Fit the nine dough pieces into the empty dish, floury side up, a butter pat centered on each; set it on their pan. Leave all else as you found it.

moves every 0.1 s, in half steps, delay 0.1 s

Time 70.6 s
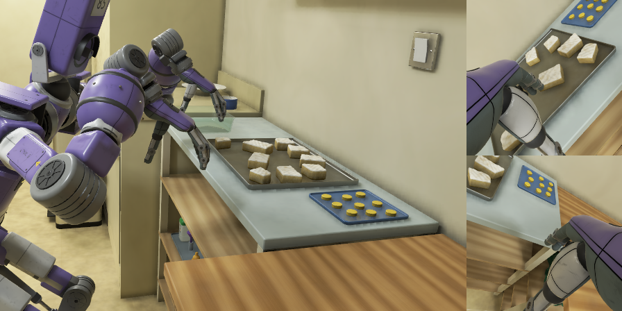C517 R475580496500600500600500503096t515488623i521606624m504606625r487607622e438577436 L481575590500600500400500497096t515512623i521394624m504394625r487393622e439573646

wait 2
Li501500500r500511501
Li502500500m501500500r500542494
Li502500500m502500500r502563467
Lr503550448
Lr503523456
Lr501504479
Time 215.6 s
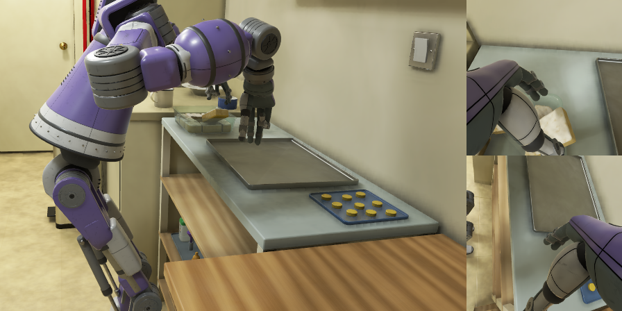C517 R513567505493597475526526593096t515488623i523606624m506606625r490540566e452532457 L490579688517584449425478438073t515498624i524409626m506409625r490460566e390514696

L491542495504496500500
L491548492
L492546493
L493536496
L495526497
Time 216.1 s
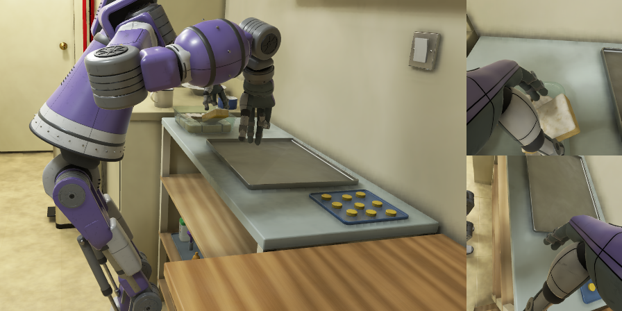C517 R513567505493597475526526593096t515488623i523606624m506606625r490540566e452532457 L488591687518585451426479436073t515498624i524409626m506409625r490460566e392515697

L497512498
hold
L500500500
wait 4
L502500501
hold
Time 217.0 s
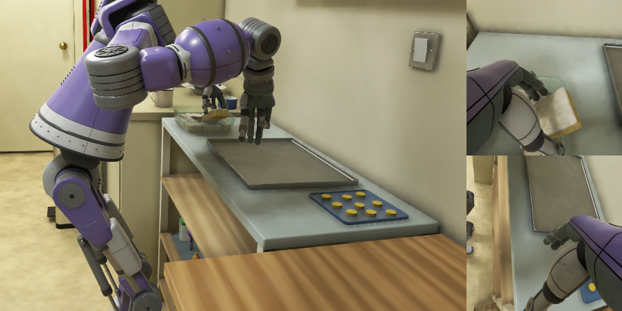C517 R513567505493597475526526593096t515488623i523606624m506606625r490540566e452532457 L487592687518585451426479436073t515498624i524409626m506409625r490460566e392515697

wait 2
Lt500495500i500504500m500505500
hold
Lt500495500i500504500m500505500
Lt500496500i500504500m500505500
Lt500496500i500504500m500505500
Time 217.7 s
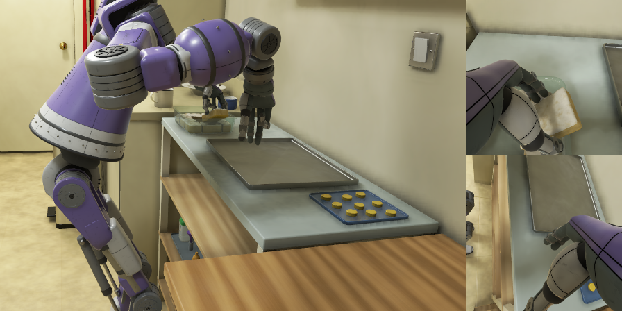C517 R513567505493597475526526593096t515488623i523606624m506606625r490540566e452532457 L487592687518585451426479436064t515493624i523414626m506414625r490460566e392515697

Lt500496500i500504500m500505500
Lt500496500i500504500m500505500
Lt500496500i500505500m500505500
Lt500501500i500505500m500505500
Li500505500m500500499
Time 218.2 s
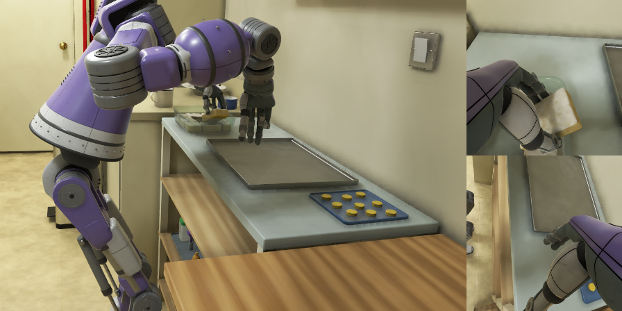C517 R513567505493597475526526593096t515488623i523606624m506606625r490540566e452532457 L487592687518585451426479436053t515489624i523420626m506421626r490460566e392515697

Lt500499500i500501500m500501500
Lt501491499i500501499m500503499r500500499
Lt501485499i500504499m500506499r500500497
Lt501484498i500506499m500507498
Lm500508498r500500497
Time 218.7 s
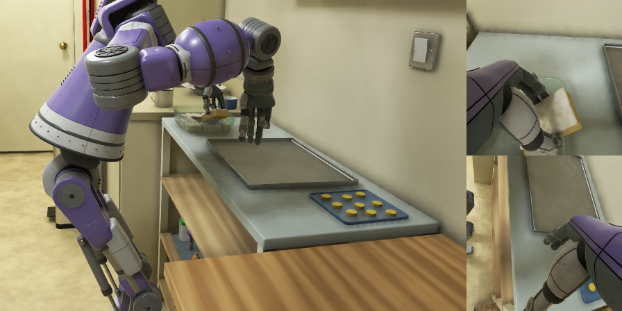C517 R513567505493597475526526593096t515488623i523606624m506606625r490540566e452532457 L487592687518585451426479436051t515487624i524422625m506422625r490460564e392515697

L499486502510502503500t500485498i499508499m500509498r500500497
L497466501527506509500
L489460510538510511500r500500497e488500497
L477470526539514512500
L468484537538516511500t501485498r500499497
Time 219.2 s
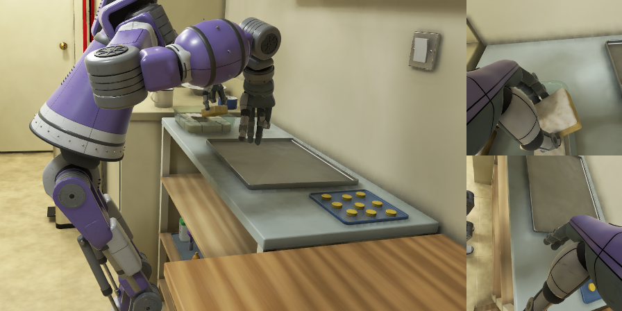C517 R513567505493597475526526593096t515488623i523606624m506606625r490540566e452532457 L486587688512593466424486436050t515487624i523422625m507422625r490460560e391514696

L463496543534516509500
L464500541531516507500
L465502539528514508500r500499499
L476500528520510505500
L490500513
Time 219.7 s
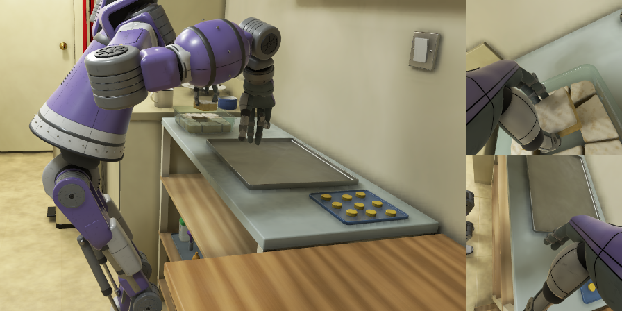C517 R513567505493597475526526593096t515488623i523606624m506606625r490540566e452532457 L476586701500600498416499446050t515487624i523422625m507422625r490458557e383512693

Lr499499499
hold
hold
L500522500500502500500
L502546501500504500500
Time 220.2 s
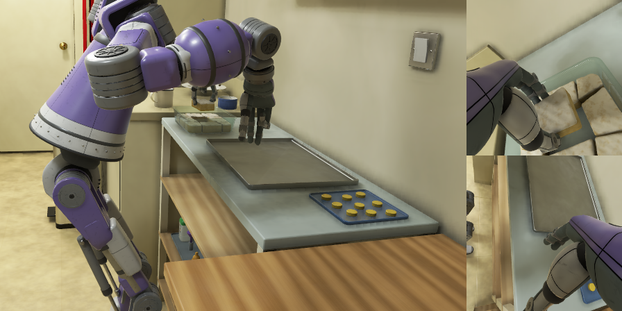C517 R513567505493597475526526593096t515488623i523606624m506606625r490540566e452532457 L475586702500600500415500447050t515487624i523422625m507422625r489457556e383512693

L502552501500504500500
L500548500
L500536500
L500526500
L500512500
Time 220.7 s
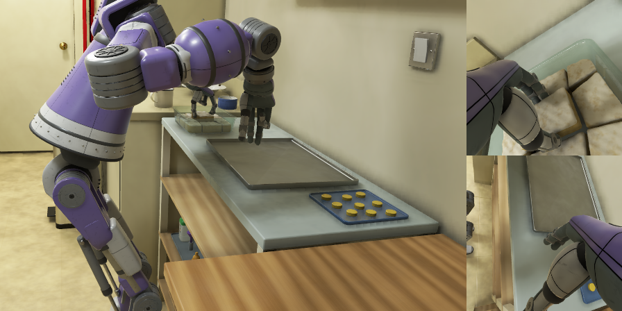C517 R513567505493597475526526593096t515488623i523606624m506606625r490540566e452532457 L475599702500600500414500449050t515487624i523422625m507422625r489457556e388514696

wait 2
L498502499
Lt502488499i500505500m499507499
Lt501496500i500502500m500502500
L500502500t500501500i500499500m500499500
Lt500501500i500499500
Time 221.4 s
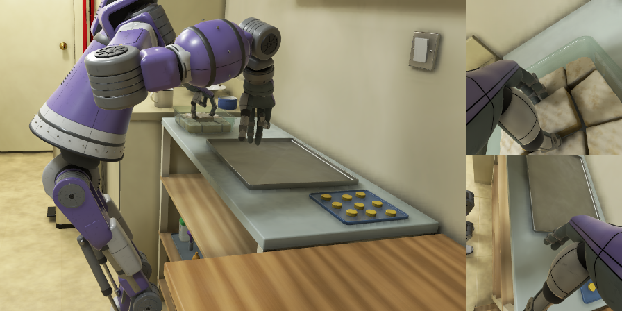C517 R513567505493597475526526593096t515488623i523606624m506606625r490540566e452532457 L475599702500600500414500449051t515488624i524422625m506422626r489457556e388514696

Lt500502500i500498500m500498500
Lt500502500i500497500m500498500
Lt500505500i500493500m500494500r500501502
Li500492500m500494500r500501505
Lt500505500i500491500m500493500
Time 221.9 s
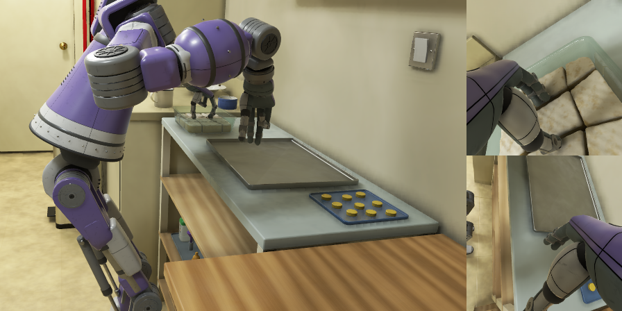C517 R513567505493597475526526593096t515488623i523606624m506606625r490540566e452532457 L475599702500600500414500449056t515491624i523421625m506419625r489458557e388514696

Li501491500m500494500r501501506
Lt500501500i501491500m500494500r501501505
Lt500499500i501490500r501501504
L503498502t500497500i501490500
L503474502i501490500m500495501r500500501
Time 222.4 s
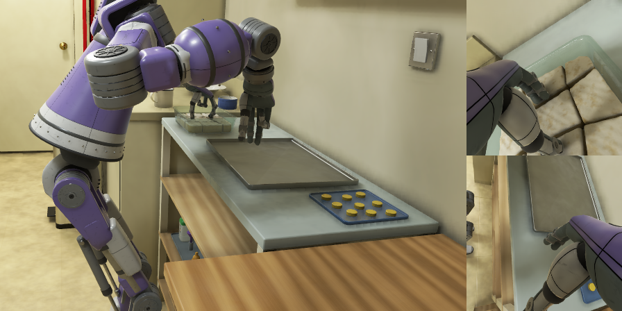C517 R513567505493597475526526593096t515488623i523606624m506606625r490540566e452532457 L475599702500600500414500449063t515494624i523418625m506415625r490459565e388514695

L511448497m500498501
L539442474i500503500m500502500
L572452450500502500500i500506500m500504500
L595474436
L602494431502502501500i500503500
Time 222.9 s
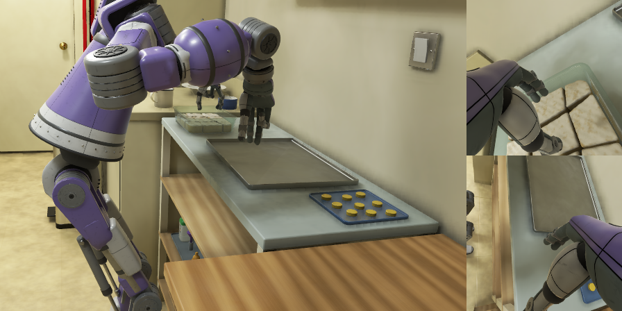C517 R513567505493597475526526593096t515488623i523606624m506606625r490540566e452532457 L486588695500600500414500449063t515492624i524413625m506414625r490459566e397516699

L604500427500504500500e627530522
L608500425
L607498427
L606500424500502500500
L609500423500504500500
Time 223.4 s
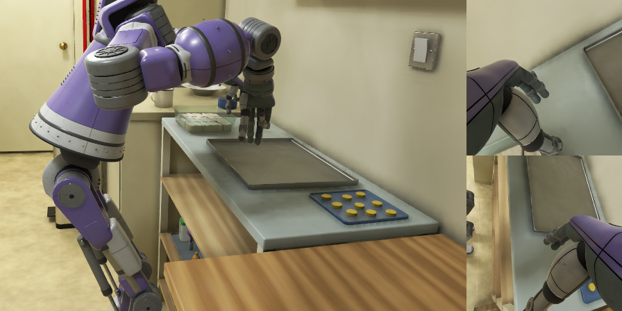C517 R513567505493596475526526593096t515488623i523606624m506606625r490540566e452532457 L512588677500600500413500451062t515492624i524415625m506415625r490459566e425523702

L605500426e625512463
L606500424501502498500e622508452
L608498425501504498500e614510442
L602500428e603512438
L597500432e592508432
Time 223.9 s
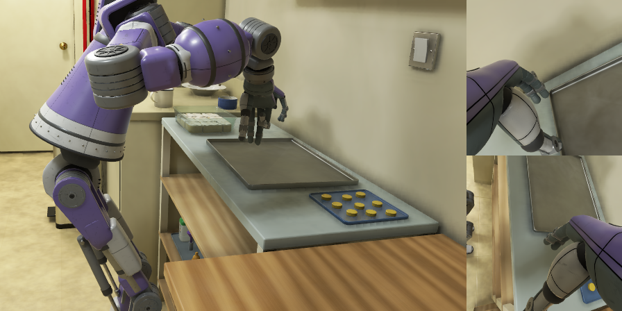C517 R513567505493596475526526593096t515488623i523606624m506606625r490540566e452532457 L544587654499600500411499454062t515492624i524415625m506415625r490459566e465527687

L576500448501502498500e567506442
L552498464e544502459
L527502482
hold
hold
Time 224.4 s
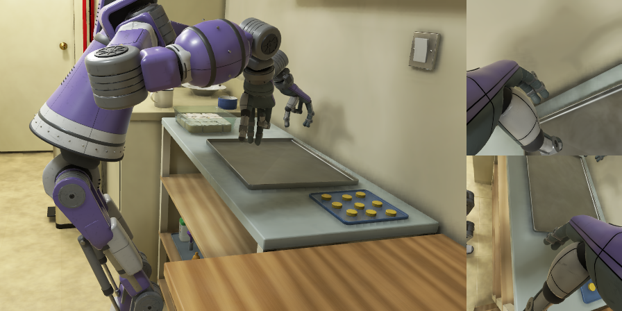C517 R513567505493596475526526593096t515488623i523606624m506606625r490540566e452532457 L559587644499600500411500454062t515492624i524415625m506415625r490459566e476528677

hold
hold
hold
L500500500 B501497495
B502491487
B503484477
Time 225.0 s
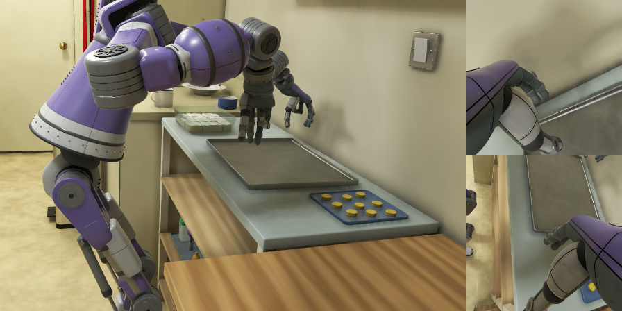C517 R513567503493596475527526593096t515488623i523606624m506606625r490540566e451532455 L560587642500600500411500455062t515492624i524415625m506415625r490459566e479528675

B504479469
B505474461
B506470454
B506467450
B506465448
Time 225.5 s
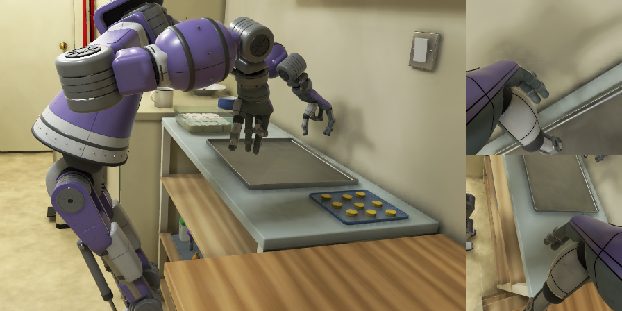C517 R508567480490597476539526588096t515488623i523606624m506606625r490540566e440532440 L575588611500600500405500468062t515492624i524415625m506415625r490459566e500528653

B506464447
B506465448
B506467450
B506470455
B505474460
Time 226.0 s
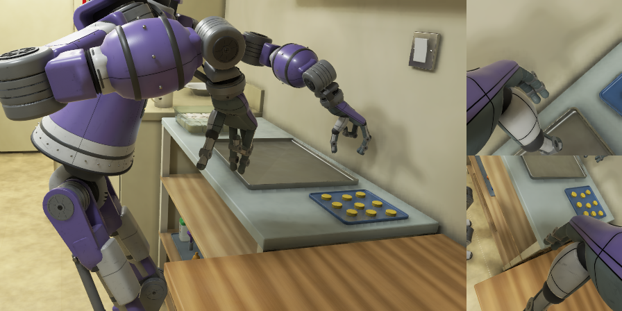C517 R497567448485597479556526579096t515488623i523606624m506606625r490540566e422532423 L587588564500600501401500487062t515492624i524415625m506415625r490459566e522528620

B504479467
B503484475
B502489484
hold
hold
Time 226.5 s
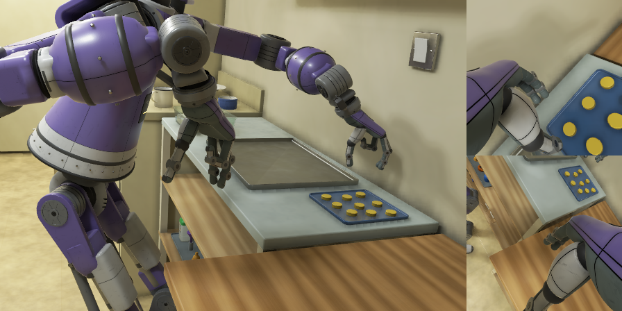C517 R489567434483597480563526573096t515488623i523606624m506606625r490540566e414532417 L590587540500600501400500497062t515492624i524415625m506415625r490459566e529528606

hold
hold
hold
hold
hold
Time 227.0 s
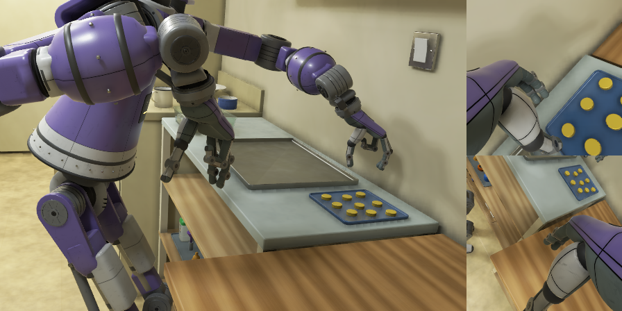C517 R489567434483597480563526573096t515488623i523606624m506606625r490540566e414532417 L590587541500600500400500497062t515492624i524415625m506415625r490459566e529528606

hold
L501522503t500494500i500506500m500506500
L501544503499500502500t500488500i500512500m500511500
L501558503t500488500i500512500m500512500
L502558501t501500500i500501500m500501499
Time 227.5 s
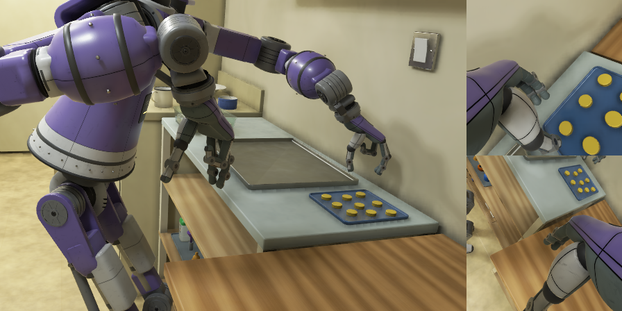C517 R489567434483597480563526573096t515488623i523606624m506606625r490540566e414532416 L590593541499600500400499497046t515484624i524423625m506423626r490459566e529532605

L502556501t501496500i499502500m500502499
L500548500t500500501i500502500m500503500
L500536500t500496500i500505500e500512493
L500524500t500499500i500501500m500501500
L500514500t500493499i500503500m500502500
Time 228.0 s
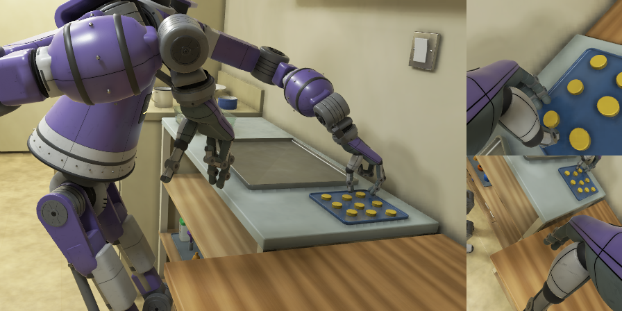C517 R489567434483596480563526573096t515488623i523606624m506606625r490540566e414532416 L590606541499600500400499497037t515480625i524428625m506428625r490459566e528537603

Lt500498500i500501500
Lt500497500i500501500
Lt500492498i499505499m500504499r500500498
Lt501488497i499507499m500506498r500500497
Lt501490498
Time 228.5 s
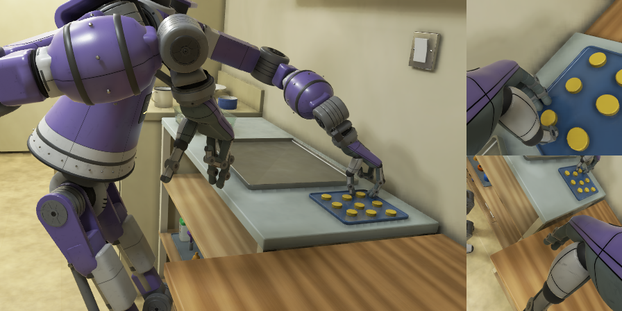C517 R489567434483597480563526573096t515488623i523606624m506606625r490540566e414532416 L591607541500600500400500497030t515476624i524430625m506430625r490459565e528538603

Lt500496500m500503500r500500497
Lt499501501i500502500m500501501r500500497
Lt499500500
Lt500498500i500503500m500502500r500500497
hold
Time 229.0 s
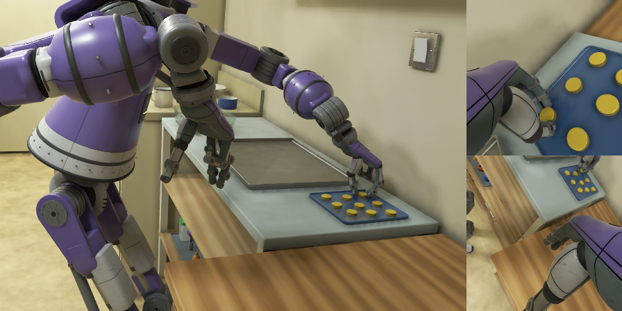C517 R489567434483597480563526573096t515488623i523606624m506606625r490540566e414532416 L591607541500600500400500497019t515469623i523434625m506435625r490459560e528538603

Lt501497500r500499498
Lt501496499i500503499m500503499
Lr499499499
hold
Lt500496499i500503500
L497500501
L497474501
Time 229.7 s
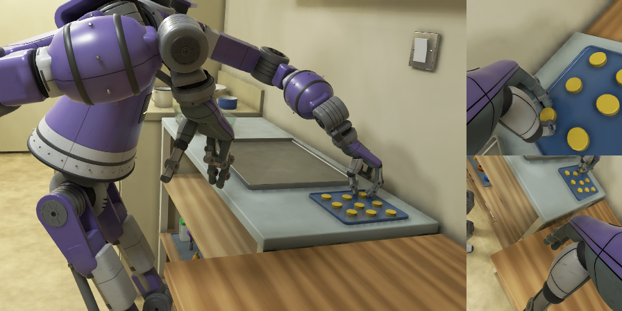C517 R489567434483597480563526573096t515488623i523606624m506606625r490540566e414532416 L590607541500600500400500497017t516468623i524435625m506436624r489458557e528538603

L499444502
L492414516
L480406537e491448553
L461432572e474456582
L443472603500498500500e451476606
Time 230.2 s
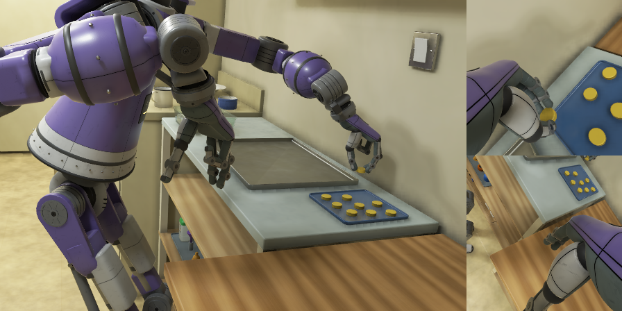C517 R489567434483597480563526573096t515488623i523606624m506606625r490540566e414532416 L588589546500600500400500497017t516468623i524436625m506436624r489458557e527530610

L432500620e432490613
L431502622e419488608
L432504618501498503500e411486598
L431502619e400482592
L431504619501498503500
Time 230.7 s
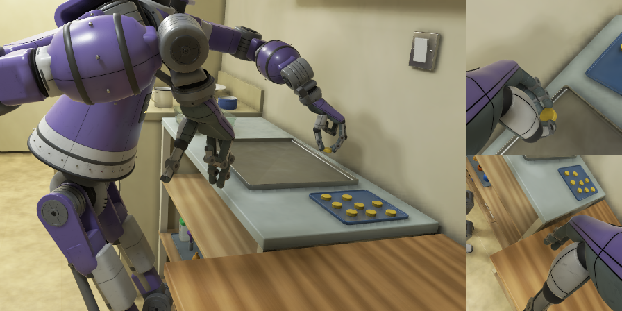C517 R489567434483597480563526573096t515488623i523606624m506606625r490540566e414532417 L568588581500600500400500495017t516468623i524436625m506436624r489458557e503524643

L431502615500498500500
L429502618500498500500t501495499i499503499
L428502616
L425502616501498503500
L425502613502496501500
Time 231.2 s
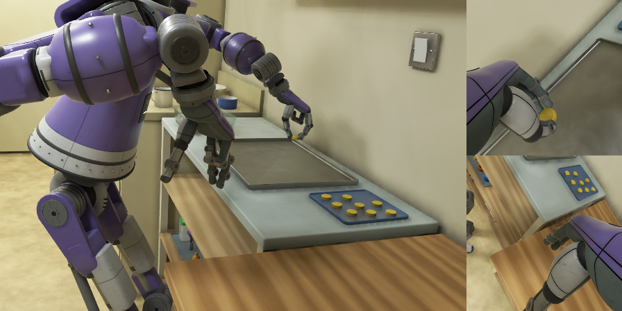C517 R489567434483597480563526573096t515488623i523606624m506606625r490540566e414532417 L548588613500600500400500493017t516468623i523436625m506436624r489458557e469517659

L427502610e379468507
L424502611499498502500e381470496
L424502611
L420500613500498500500
L419504608
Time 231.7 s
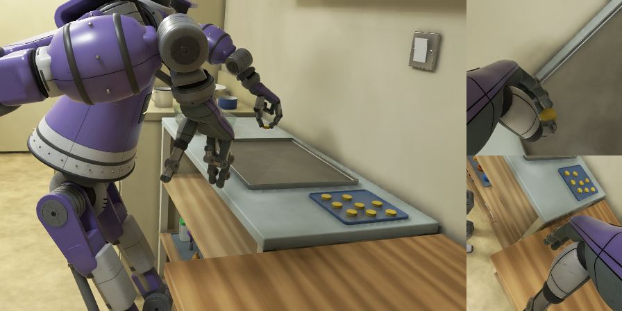C517 R489567434483597480563526573096t515488623i523606624m506606625r490540566e414532417 L527589643500600500400500491017t516468624i523436625m506436624r489458557e438506657

L421502604499498502500
L428502597e470444480
L433498593502498501500e456486480
L432500590503498499500e432534480
L423500596500498500500e423562477
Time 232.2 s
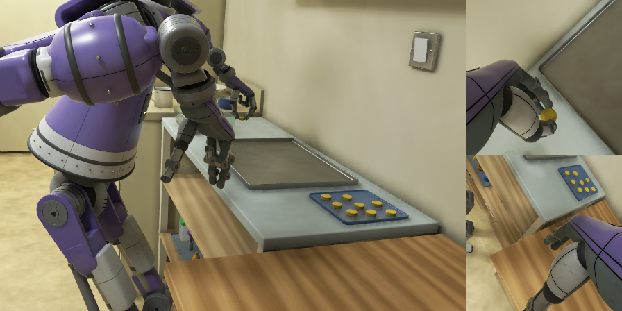C517 R489567434483597480563526573096t515488623i523606624m506606625r490540566e414532417 L510589667499600500401499489017t516468624i523436625m506436624r489458557e429497653

L416502601500498500500
L415502598
L414502600
L413502602500500500500
L413502602500498500500
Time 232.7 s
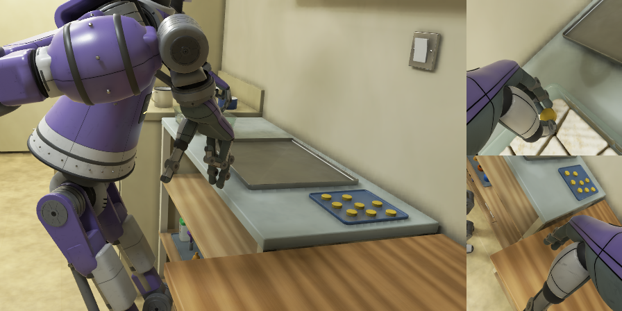C517 R489567434483597480563526573096t515488623i523606624m506606625r490540566e414532417 L487589694500600500401500488017t516468624i523436625m506436624r489458557e413514647

L417502599
L426500588
L442500570502498501500
L462500547
L482500522
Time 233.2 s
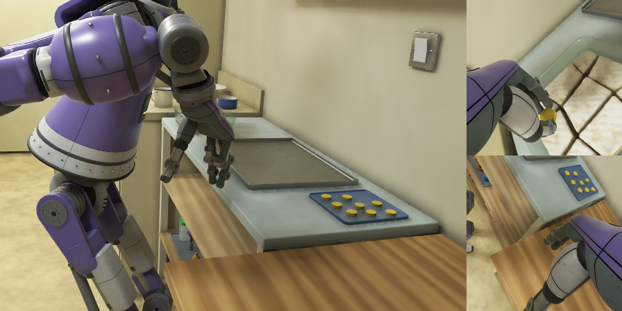C517 R489567434483597480563526573096t515488623i523606624m506606625r490540566e414532417 L467589717501600499401501487017t516468624i523436625m506436624r489458557e420525650

hold
L499500502
hold
hold
hold
L500516500
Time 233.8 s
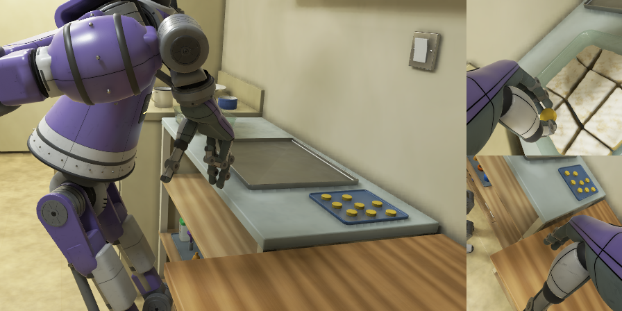C517 R489567434483597480563526573096t515488623i523606624m506606625r490540566e414532416 L466589718500600500401500486017t516468624i523436625m506436624r489458557e420525650

L497534501
L499538502
L499534502
L500526500
L500520500
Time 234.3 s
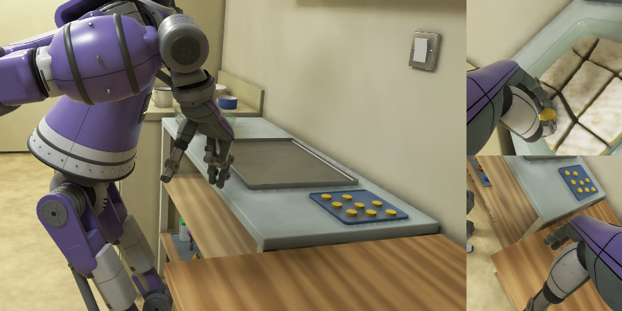C517 R489567434483597480563526573096t515488623i523606624m506606625r490540566e414532416 L466598718500600500401500486017t516468624i523436625m506436624r489458557e423530651

hold
L500504500
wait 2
L500500500t500496499i500502500m500502500
L500498500t500499500i500501500m500501500
Lt500501500i500499500m500499500
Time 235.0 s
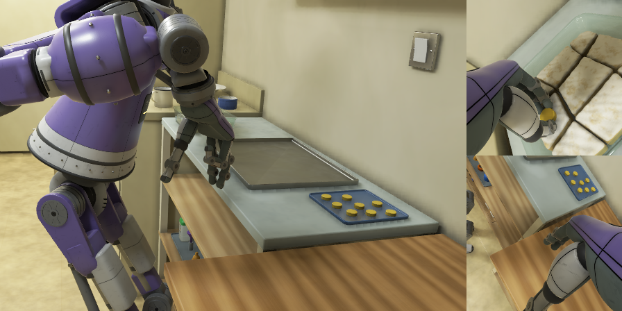C517 R489567434483597480563526573096t515488623i523606624m506606625r490540566e414532416 L466599718500600500401500486017t516469624i524436625m506436625r489458557e423531651

Lt500501500i500499500
L500498500t500502500i500498500m500498500
L500492500t500503500i500497500m500497500
L502468497t500504500i500496500m500496500
L511446490t500504500r500501504
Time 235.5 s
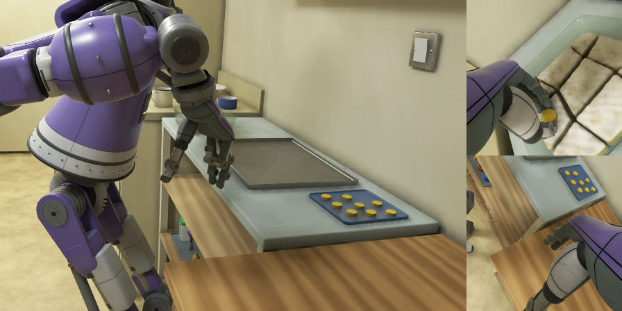C517 R489567434483597480563526573096t515488623i523606624m506606625r490540566e414532416 L466598718500600500401500486023t516472624i524433625m506433625r489458557e423530651

L538446460t499504500i500498500m500498500r500501505
L567462428500502500500r501501506
L582480410i500499500m500499501r501501505
L588494404498502499500t500501501
L593500400498502499500r500500502
